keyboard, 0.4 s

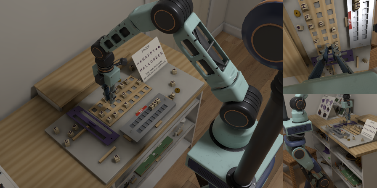R -154 981 832, -1 100 1, 78 1 -62, 15. Base. Camera 1095, -1 76 66, 100 2 0

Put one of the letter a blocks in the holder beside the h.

> d98 r1 s5 e1 x7
